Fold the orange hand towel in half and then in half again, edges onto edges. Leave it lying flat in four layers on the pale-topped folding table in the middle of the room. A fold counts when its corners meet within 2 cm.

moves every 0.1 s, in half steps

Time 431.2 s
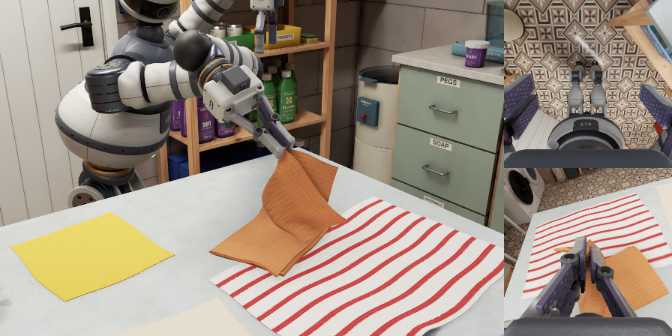C522 R511576453560551439421527445003e495569549 L507565596500600500484500401120e491526659

R488528479511518494500e502516495
R487528480511518494500
R488528482511518494500
R490524482511516494500
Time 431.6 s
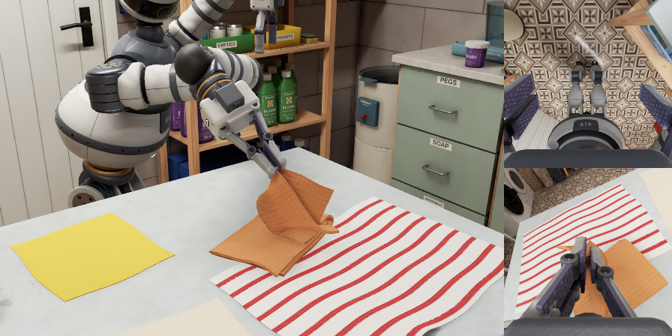C522 R508582448554553435416536460003e495571547 L507565596500600500484500401120e491526659

R494514489505510497500
hold
hold
hold
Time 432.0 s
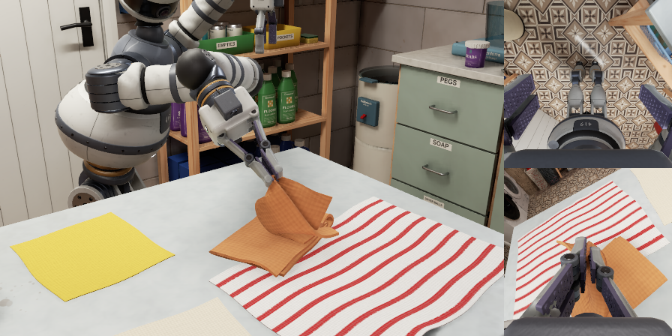C522 R507584446552554434415538464003e495572547 L507565596500600500484500401120e491526659

hold
hold
R499490510499506507500
R498480517500512516500
R496476523499516519500
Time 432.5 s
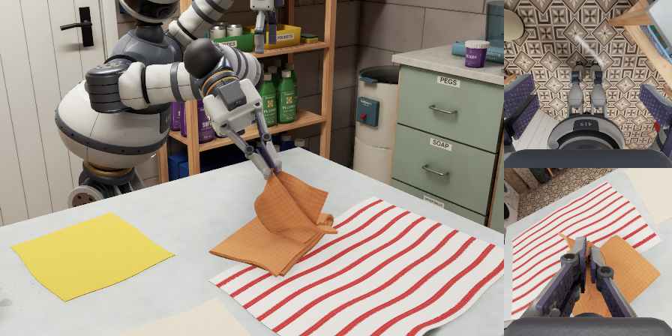C522 R507581449544557431410531469003e496571550 L507565596500600500484500401120e491526659

R496476523501518518500e502502529
R499480519503524514500e502506524
R501484515506528511500e501506518
R502486512505530504500
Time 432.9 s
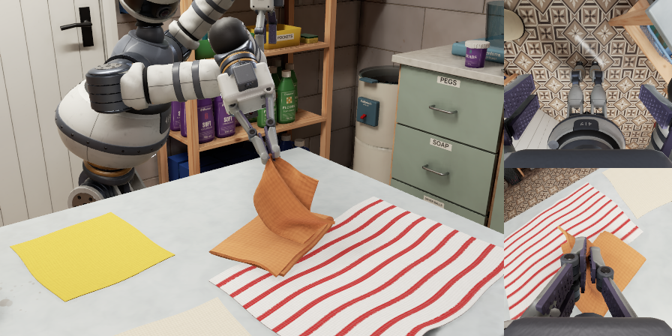C522 R507577453526563426404523487003e496572555 L507565596500600500484500401120e491526659

R500490509503532501500
R501494506504534498500
R502494508503534496500
R502496508501532497500
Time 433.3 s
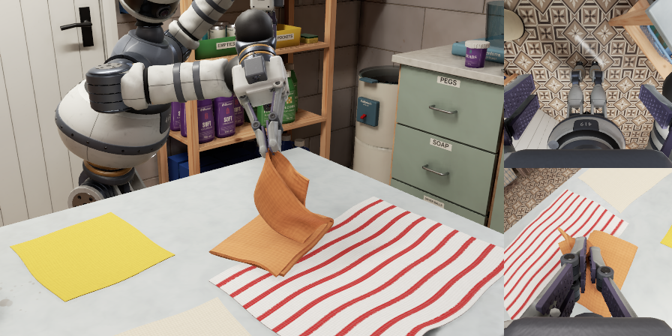C522 R507576454508564423404525511003e496573557 L507565596500600500484500401120e491526659

R502494508500532496500
R501496506498532496500e501516490
R501496506497530495500
R501498502498518496500
